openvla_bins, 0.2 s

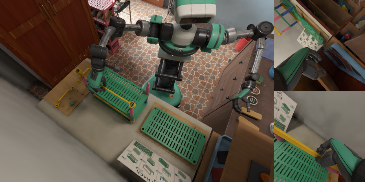R -185 -21 733, 11 28 95, -55 82 -18, 4, tips 15 36 124, 24 54 125, 6 55 125, -10 43 56, -22 42 51. L 679 127 848, 15 95 -27, 94 -22 -25, 34, tips 15 -23 125, 21 -71 125, 4 -71 125, -12 -72 122, -27 -74 109. Base. Camera 1820, 1 -46 -89

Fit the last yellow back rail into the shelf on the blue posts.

125 130 132 125 127 131 0 128 128 128 128 128 128 128 128 128 128 128 128 128 128 128 128 128 128 128 128 128 89 128 128 128 128 128 128 128 128 128 128 128 128 128 128 128 128 128 128
